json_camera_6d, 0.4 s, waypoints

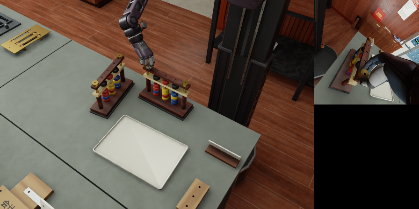R -44 -181 1312, 1 66 75, 67 56 -49, 23, tips 14 21 104, 20 57 105, 5 57 105, -9 34 55, -18 33 50. Base. Camera 1061, -1 -66 -75
{"arm": {"position": [-0.044, -0.181, 1.312], "rotation": [0.746, -0.505, 0.434, 0.666, 0.560, -0.493], "gripper": 0.023, "thumb": [0.014, 0.021, 0.104], "index": [0.020, 0.057, 0.105], "middle": [0.005, 0.057, 0.105], "ring": [-0.009, 0.034, 0.055], "little": [-0.018, 0.033, 0.050]}, "base": [0.000, 0.000, 0.000]}

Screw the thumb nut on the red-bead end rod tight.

{"arm": {"position": [-0.042, -0.181, 1.312], "rotation": [0.999, 0.032, -0.043, -0.052, 0.753, -0.656], "gripper": 0.005, "thumb": [0.014, 0.038, 0.099], "index": [0.019, 0.049, 0.103], "middle": [0.005, 0.049, 0.102], "ring": [-0.009, 0.034, 0.052], "little": [-0.018, 0.033, 0.048]}, "base": [0.000, 0.000, 0.000]}
